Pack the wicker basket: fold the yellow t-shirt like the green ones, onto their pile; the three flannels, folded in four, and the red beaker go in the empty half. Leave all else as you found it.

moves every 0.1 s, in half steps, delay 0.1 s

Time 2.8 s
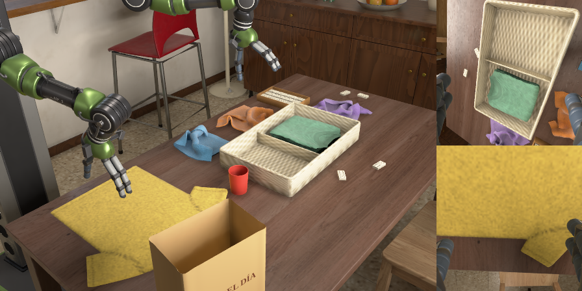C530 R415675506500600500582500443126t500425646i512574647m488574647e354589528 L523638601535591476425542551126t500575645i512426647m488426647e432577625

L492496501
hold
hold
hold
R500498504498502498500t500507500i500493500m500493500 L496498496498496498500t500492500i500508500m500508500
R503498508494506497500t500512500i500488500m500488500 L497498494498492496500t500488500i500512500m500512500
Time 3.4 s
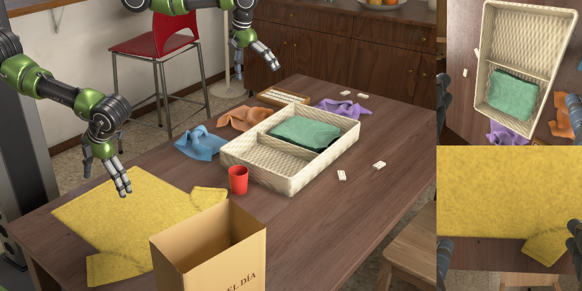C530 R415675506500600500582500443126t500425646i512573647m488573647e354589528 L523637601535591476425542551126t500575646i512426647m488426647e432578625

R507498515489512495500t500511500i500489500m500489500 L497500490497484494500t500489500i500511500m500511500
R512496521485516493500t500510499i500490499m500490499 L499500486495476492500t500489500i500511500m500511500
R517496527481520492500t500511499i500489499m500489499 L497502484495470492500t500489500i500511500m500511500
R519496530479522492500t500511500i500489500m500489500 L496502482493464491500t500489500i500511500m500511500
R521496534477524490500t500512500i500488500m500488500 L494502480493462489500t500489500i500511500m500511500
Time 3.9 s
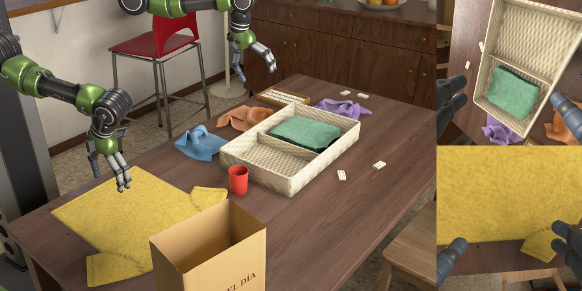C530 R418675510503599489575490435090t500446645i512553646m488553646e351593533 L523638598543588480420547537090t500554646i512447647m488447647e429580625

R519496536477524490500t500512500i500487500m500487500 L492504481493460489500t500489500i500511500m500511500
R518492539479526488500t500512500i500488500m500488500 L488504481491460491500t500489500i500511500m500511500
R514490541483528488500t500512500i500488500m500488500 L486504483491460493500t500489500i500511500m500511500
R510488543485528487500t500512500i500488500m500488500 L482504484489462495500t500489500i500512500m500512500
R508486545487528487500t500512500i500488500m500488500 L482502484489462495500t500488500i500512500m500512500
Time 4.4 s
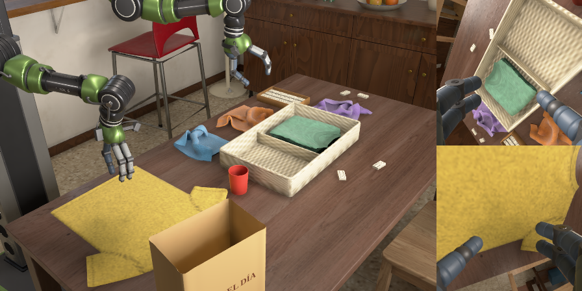C530 R422673518507596474561475424053t500464646i512535647m488535647e347596539 L522639595553584489416554511057t500537646i512464647m488464647e424585624

R504484548487528487500t500503500i500497500m500497500 L478504484489462495500t500495500i500504500m500504500
R503484550487528487500t500513497i500490498m500490498 L480502484489460495500t500490498i500507499m500507499
R499484550489530487500t500503500i500498500m500498500 L476504484488460497500t500496500i500504500m500504500
R497484551493530489500t500513497i500490498m500490498 L474502484488460499500t500491498i500507499m500507499
R495482553495530488500t500499501i500500501m500500501 L470504483488460501500t500482494i500515496m500515496
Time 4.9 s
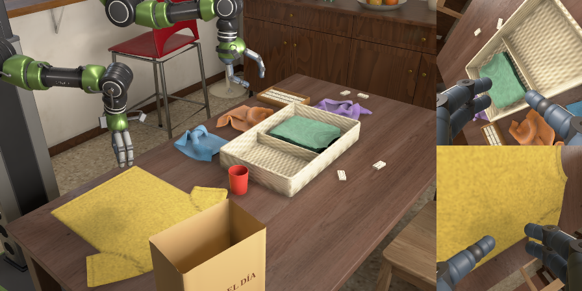C530 R423671526508593464544464417034t500475645i512526646m488526646e342599544 L519640592556583497418555486037t500527645i512473647m488473647e420588623

R491480555497530488500t500507498i500495499m500495499 L468504483488462503500t500496499i500504499m500504499
R489480557497530486500t500495502i500502501m500502501 L466504483486462503500t500506502i500497501m500497501
R487480559499530486500i500502501m500502501 L464506485486462503500
R486480560501530488500 L462504485486462503500
R482478560503530490500 L460504484486462505500
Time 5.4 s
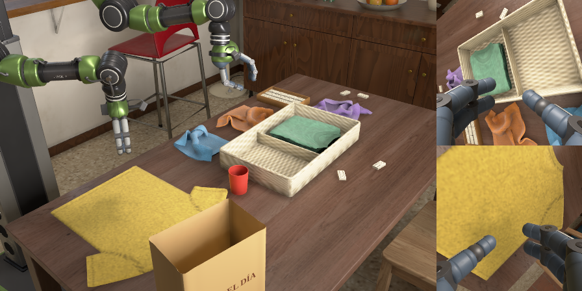C530 R422667538508591460522459411032t500475645i512524647m488524647e336602549 L513641589554584505425551459032t500525645i512476646m488476646e414592623

R480478562505530489500t500499500 L456504482487462507500
R478478562507530489500 L456506482487462509500
R476478565507530489500 L452506482485462511500
R474478565507530489500 L452506482485462509500
R472478565509530491500 L450504481485464511500
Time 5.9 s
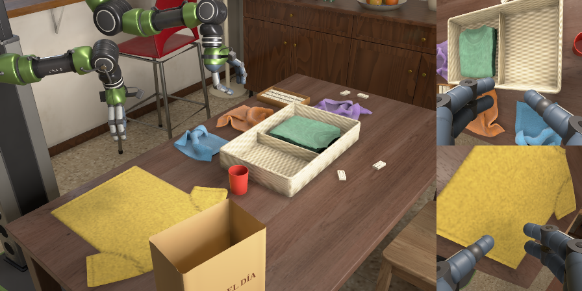C530 R419663551506592462499462408034t500474646i512525647m488525647e329605552 L504643586547588510436542435034t500526645i512475646m488475646e409595623

R470478565511530491500 L448504479485464511500
R468476567513528493500 L448504479485464513500
R466476567515528493500 L446504477485464515500
R462474570518526494500 L446504477486466517500
R460474568518528494500 L441502475486466517500
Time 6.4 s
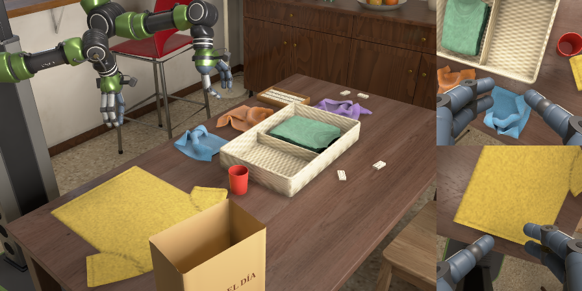C530 R413658565504595468478470407034t500474646i512525647m488525647e322607554 L493644582536593512453529417034t500526645i512475646m488475646e404598624

R460472568518528496500 L441502475486466517500
R458470568518526496500 L439500476486466517500
R458468568520526498500 L439500476486468519500
R456468568522524498500 L439498474486468521500
R454468569524524500500 L437496472484468522500
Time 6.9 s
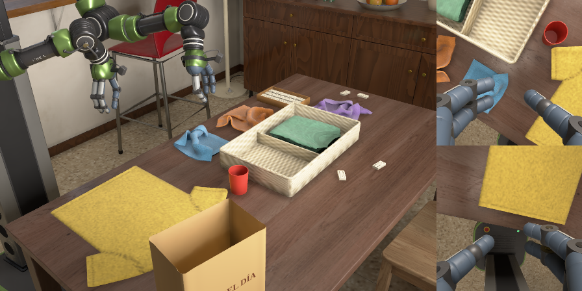C530 R405652579502598480460482410034t500474646i512525647m488525647e315608554 L481645577520597509471515406034t500526645i512475646m488475646e398601625

R454466567526522500500 L437494472484470524500
R454468563524522500500 L441494473486472521500
R457470556522520500500 L445494475488476519500
R464476546516516500500 L456494480491480515500
R475480534512510501500 L464494485493484511500
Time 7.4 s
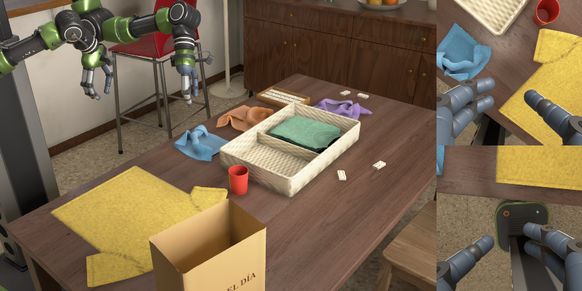C530 R397646593501600496446497416034t500474646i512525647m488525647e307609553 L469644572504600502489503401034t500526645i512475646m488475646e393603626

R484488522508506501500 L479496492
hold
hold
hold
hold
hold
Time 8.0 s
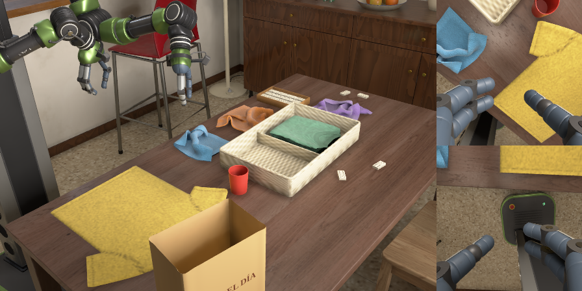C530 R394644596500600500443500418034t500474646i512525647m488525647e305609552 L466644570500600500495500400034t500526645i512475646m488475646e391604627

hold
R496498498 L498500500
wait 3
R496500500 B501501499
B507506494
B519515484
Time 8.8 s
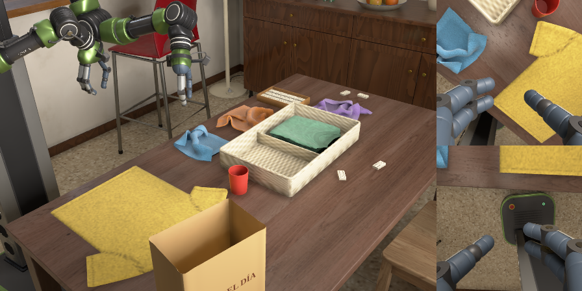C530 R394644596500600500443501418034t500474646i512525647m488525647e306609553 L466644569501600500494500400034t500526645i512475646m488475646e393604627

B533524473
B541529466
L516508499 B543530465
B537527469
B526519478
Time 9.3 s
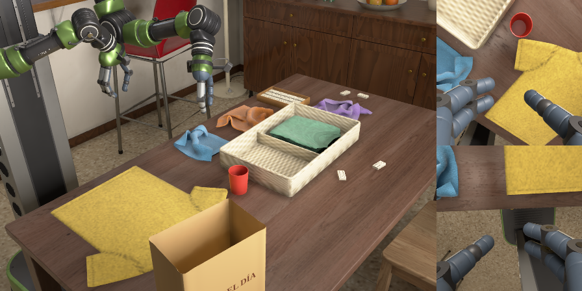C530 R415644588500600500435500424034t500474646i512525647m488525647e320609554 L485645555500600500485500401034t500526645i512475646m488475646e412604620

B511509490
hold
hold
hold
hold
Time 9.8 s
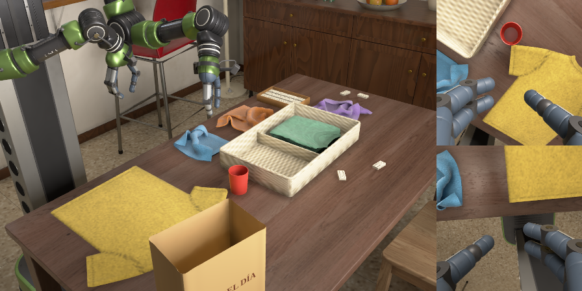C530 R418644586501600500433501426034t500474646i512525647m488525647e325609554 L486643551501600500482500402034t500526645i512475646m488475646e420604617

hold
L510504499500500502500
hold
hold
hold
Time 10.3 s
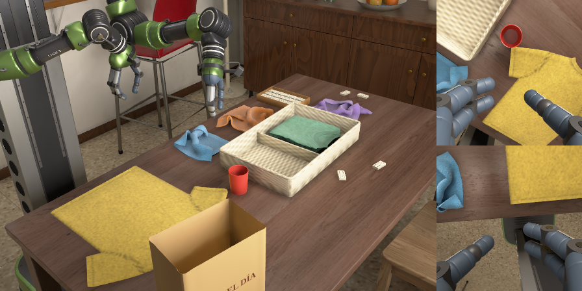C530 R421644586500600500433500426034t500474646i512525647m488525647e326609554 L489645550500600500482500402034t500526645i512475646m488475646e422603617

hold
hold
hold
hold
R498506500 L498504500
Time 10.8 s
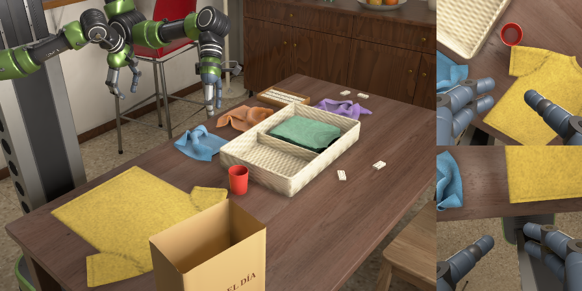C530 R420644586500600500433500426034t500474646i512525647m488525647e326609554 L488644550500600500482500402034t500526645i512475646m488475646e421604617

R496514502e500516500 L496512502e500516500
R494528503e500530500 L494526503e500530500
R496542500e502546500 L496542500e502546500
R498554500e500552500 L498554500e502552500
R500566500e498554500 L500566500e500554500
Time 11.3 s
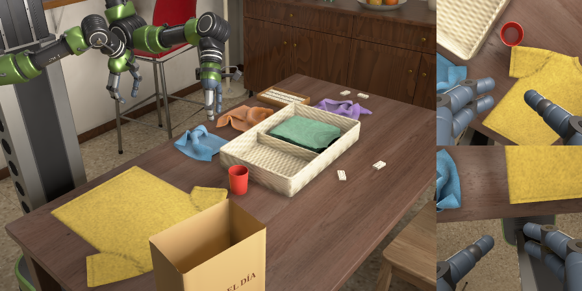C530 R419649586500600500433500426034t500474646i512525647m488525647e326613554 L488649551500600500482500402034t500526645i512475646m488475646e421607617

R498564500e498554500 L498562500e500554500
R498558500e500554500 L496558500e500554500
R496552500e500554500 L496552500e500554500
R496550500e502554500 L496550500e502554498
R496552500e500554500 L498550500e502554498
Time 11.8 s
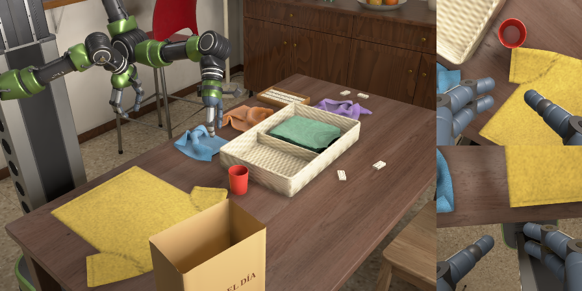C530 R420662586500600500433500426034t500474646i512525647m488525647e325624554 L488662550500600500482500402034t500526645i512475646m488475646e421618617

R498554500e500554500 L498552500e502554498
R498552500e502554500 L498552500e502554498
R498554500e502554500 L498554500e502554500
R498554500e502554500 L498554500e502554500
R498554500e500554500 L498554500e502554500
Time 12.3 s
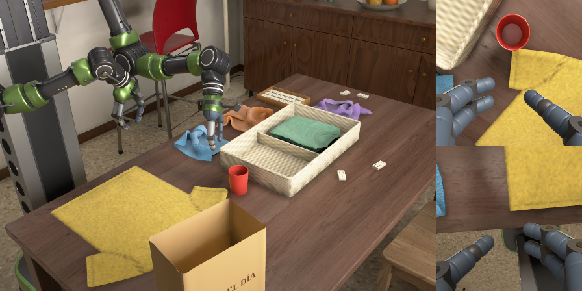C530 R420673586500600500433500426034t500474646i512525647m488525647e325635554 L488673550500600500482500402034t500526645i512475646m488475646e421630617

R498554500e500554500 L498552500e502554500
R498552500e502554500 L498550500e502554500
R498552500e502554500 L498550500e502554500
R498552500e502554500 L498552500e502554500
R498550500e502554500 L498550500e502554500
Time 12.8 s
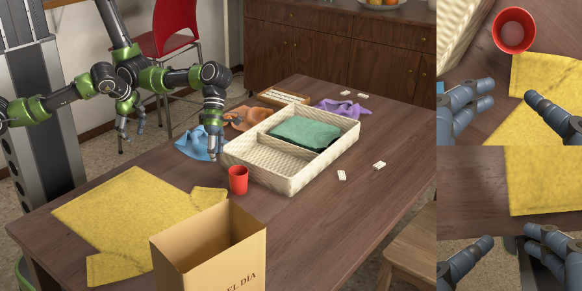C530 R420684586500600500433500426034t500474646i512525647m488525647e325646554 L488684550500600500482500402034t500526645i512475646m488475646e421641617

R498550500e502554500 L498550500e502554500
R498544500e502554500 L498544500e502554498
R498536500e504548502 L498534500e502548498
R498522500e504532500 L498520500e502532498
hold
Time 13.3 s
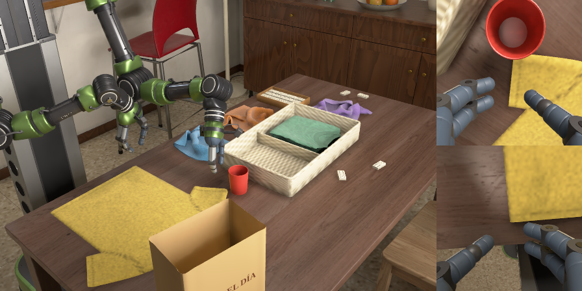C530 R420693586500600500433500426034t500474646i512525647m488525647e326657554 L488693550500600500482500402034t500526645i512475646m488475646e421652617

hold
hold
R496504498 L496504498
R495508494 L495508494
R493514489 L493514489
R492520483 L492520483
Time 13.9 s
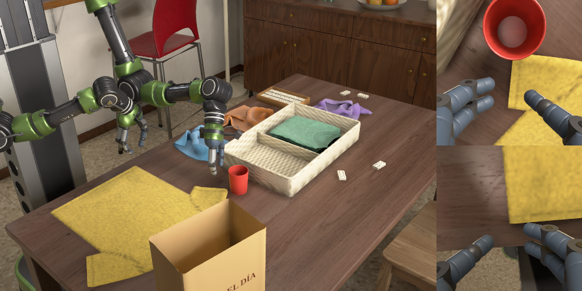C530 R419695586500600500433500426034t500474646i512525647m488525647e325659554 L487695550500600500482500402034t500526645i512475646m488475646e421654617

R492526479 L490524479
R490530479 L490530477
R490532481 L490532479
R492534483 L492534481
R493534485 L493534487
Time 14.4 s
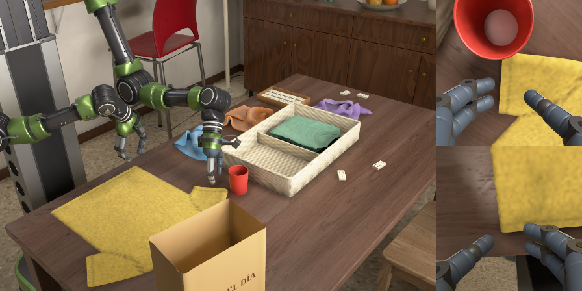C530 R418700582500600501433500426034t500474646i512525647m488525647e322659553 L486700546500600500482500402034t500526645i512475646m488475646e421653615

R493536489 L493536489
R495536492 L495536492
R498536496 L495536494
R498534498 L498534498
R498532500 L498532500
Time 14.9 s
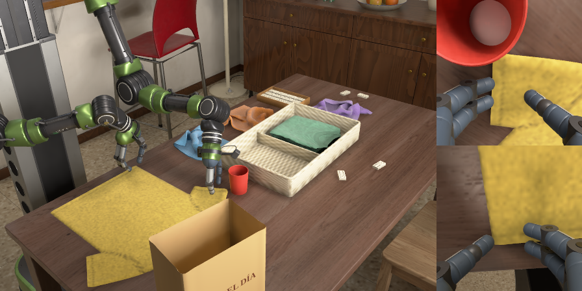C530 R417708579500600500433500426034t500474646i512525647m488525647e320659553 L485708544500600500482500402034t500526645i512475646m488475646e421653615

R498526500 L498526500
R498520500 L498518500
hold
hold
hold
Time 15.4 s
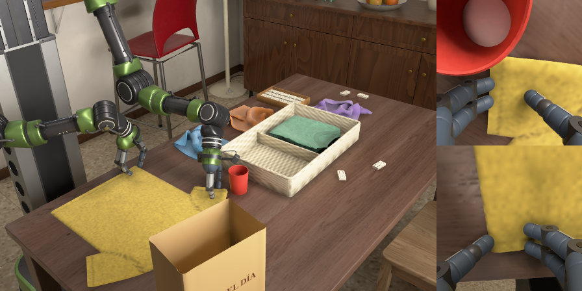C530 R417711579500600500433500426034t500474646i512524646m488524646e320659553 L485711543500600500482500402034t500526645i512475646m488475646e421653615

R498506498498500502500t500505500i500496500m500496500 L498506500t500496500i500503500m500503500
R496506498496500504500 L498506496t500495500i500504500m500504500
R496504496494500505500t500505500i500496500m500496500 L497506494502500500500
R496504496t500505500i500496501m500496501 L495504494t500495500i500504500m500504500
R493504495t500505500i500496501m500496501 L495504494t500495500
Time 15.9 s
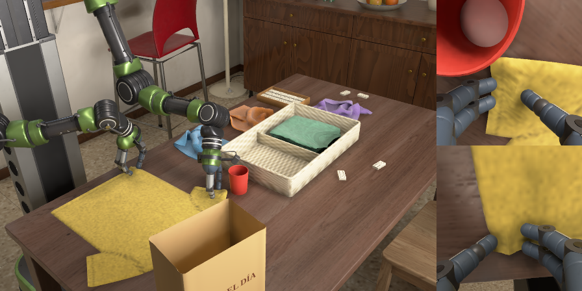C530 R417712579498600498433497426026t500478646i512521646m488521646e321659553 L485712543501600501482501402027t500521645i512478646m488478646e421653614

R491504495t500505500i500495500m500495500 L495504494i500504501m500503501
R491504495t500505500i500494500m500495500 L495504494t500496500m500503501
R493504495t500505500i500495500m500495500 Lt500496500i500504500m500504500
R493504495t500505500i500495500m500495500 L497506494t500496500i500505500m500505500
R493504495t500505500i500495500m500495500 L497506494t500496500i500505500
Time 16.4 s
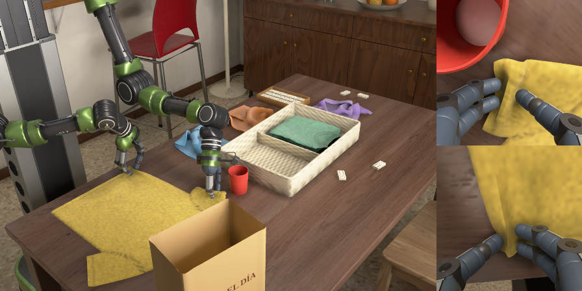C530 R416712578498600497433497426011t500486646i512514647m488514646e320659553 L485712542501600501482502402016t500515645i512483646m488482646e421653613

R493504495t500505500i500495500m500495500 L497504492t500496500i500504500m500504500
R493504495t500505500i500495500m500496500 L495504494t500496500i500504500m500504500
Rt500506500i500495500m500496500 Lt500496500i500504500
Rt500506499i500495500m500496500 Lt500496501i500504501m500504501
Rt500507499i500494500m500495500 L498504500t500496501i500504501
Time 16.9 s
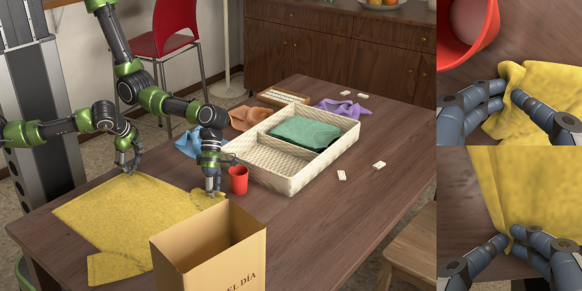C530 R415711577498600498433497426001t500491646i512509647m488509647e319659553 L485712540501600501482501402004t500509645i512489646m488488646e422652613

R496506498t500502499i500498499m500495500 Lt500495500i500504500m500504500
Rm500494500 Lt500494500i500506500m500505500
Rt500509496i500493497m500495497 Lt500498499i500506500m500505500
Rt500521489i500485493m500487493 Li500507500m500506500
Rt500530481i500477488m500479488 Lt500496498i500503498m500502499
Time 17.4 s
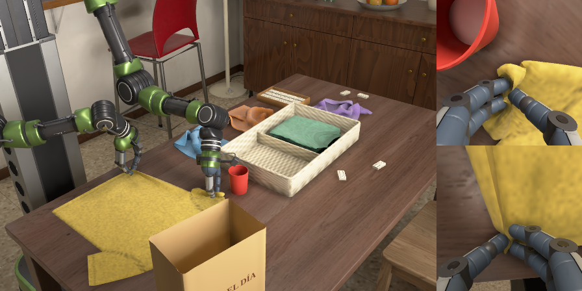C530 R415711577498600497433497426000t500492646i512507647m488507647e319659553 L485711540501600501482501402000t500508647i512493648m488492647e422652613

Rt500532478i500474486m500476486 Lt500484493i500511495m500509496
Rt500531479i500475487m500476487 Lt500474486i500519490m500517491
Lt500467478i500526485m500524486
Lm500524487
Lt500469479
Li500525486
R496502500 L496498500502502502500
R496500500502500498500 L496490500502506502500
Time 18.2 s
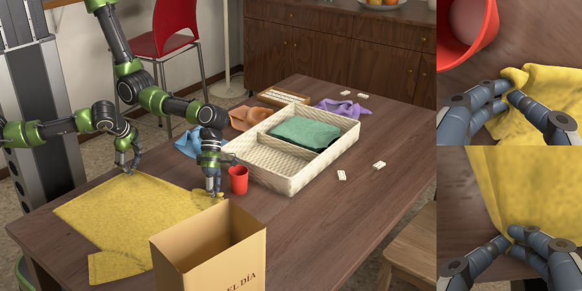C530 R415712577498600497433497426000t500493645i512506646m488506646e319659553 L485711540501600501482501402000t500505646i512493647m488493646e422652613

R496496498504500498500 L494478497504510500500
R494492499506500495500 L493464495506514499500
R494486497507500493500 L489454491508518497500
R492484497507500491500 L487450487510522497500
R493484495507500491500 L482450482510522499500
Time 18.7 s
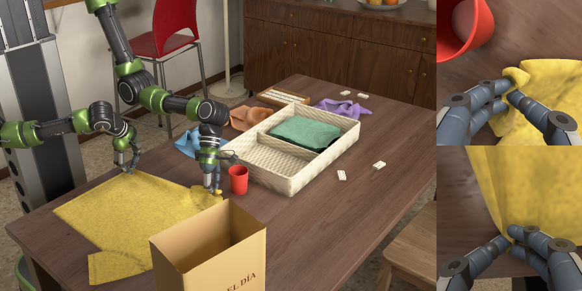C530 R415710576501600501433501426000t500493645i512506646m488506646e317659552 L484706539501600505473505404000t500505646i512493647m488493646e423652611

R491484493509500493500 L478450476510522499500
R491486491509500493500 L475454472510522499500
R489486491509500493500 L471458471510522499500
R487486489507500493500 L471460469508520499500
R487488489507500493500 L467464467508520499500
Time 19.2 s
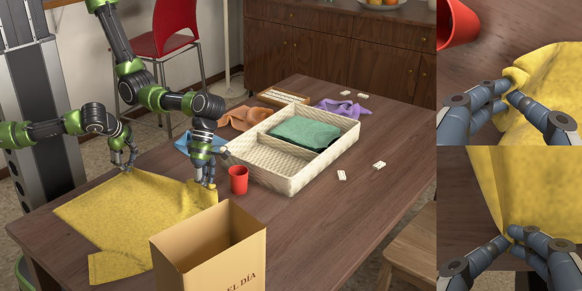C530 R413707575506600507433509426000t500493645i512506646m488506646e312659552 L479697534504599511459512410000t500505645i512493647m488493646e424650606

R487488489507500493500 L465468465508520499500
R487490487507500493500 L464472461508520497500
R487492487507500493500 L464476461508518499500
R487492487505500493500 L462480459508518499500
R487494487505500493500 L462482459508518499500
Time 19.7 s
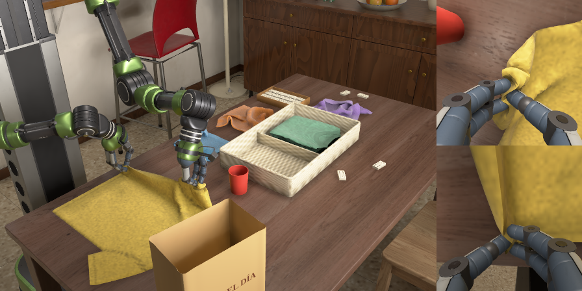C530 R411705572511599512434516427000t500493645i512506646m488506646e307658553 L472691527507598516447517417000t500505645i512493647m488493646e424647600

R485494487507500493500 L460486460508520499500
R487494487507500493500 L462488457508520497500
R485496487507500493500 L462494457508518497500
R487498487507500493500 L460498458508518497500
R487500485507500493500 L460500458508518499500
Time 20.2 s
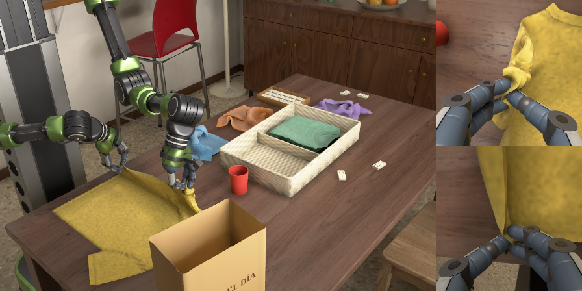C530 R408704570515597517435523428000t500493645i512506646m488506646e303657554 L465689518511597521437523426000t500505645i512493647m488493646e424644592

R487500485507500493500 L460502460506520499500
R485500487507500493500 L462504459506520499500
R487500487507500493500 L460510460506520499500
R487502487505500493500 L462512459508520499500
R487504487505500493500 L462518461508520497500
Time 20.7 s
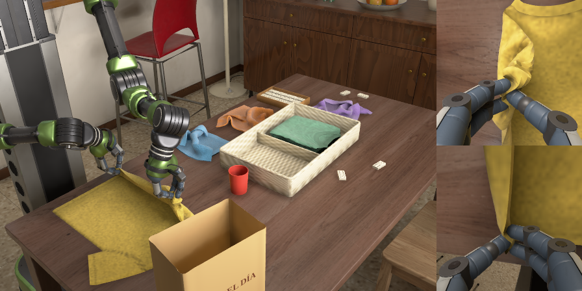C530 R406704567520595522436530429000t500493645i512506646m488506646e298656557 L457690510514596524427527437000t500505645i512493647m488493646e422640584

R487506489507500493500 L464522463508520497500
R487508489507500493500 L467528465508520497500
R487510489509500493500 L467530467508522499500
R489510491509500493500 L471536469508522499500
R491510491509500491500 L471540473510522499500
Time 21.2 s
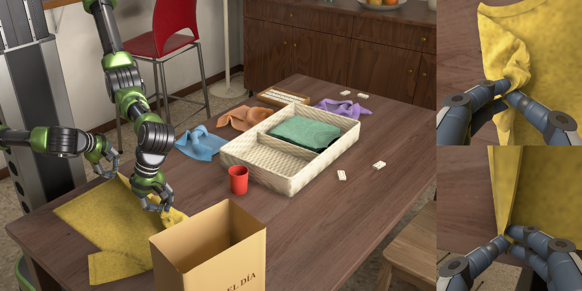C530 R403706564524593527437536431000t500493645i512506646m488506646e296655560 L450695502520594528419532450000t500505645i512493647m488493646e420634576

R493512493507500491500 L478544476510522497500
R493514495507500491500 L480544482510524497500
R494514497507500493500 L485544487508522497500
R494512499507500493500 L489542491506520499500
R496512498506500495500 L493534495504516500500
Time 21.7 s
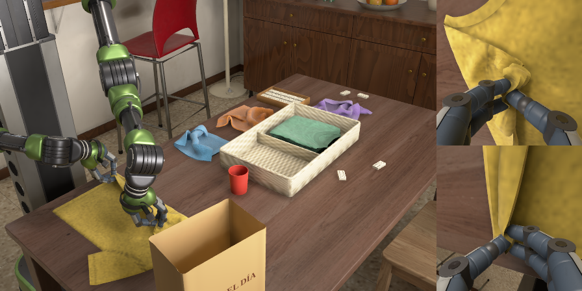C530 R402708563530590532440544433000t500493645i512506646m488506646e295655563 L446705497526591531413536466000t500505645i512493647m488494646e420625566

R498508500504500496500 L496524498504512500500
L498512502
R500502502 L498504504
hold
hold
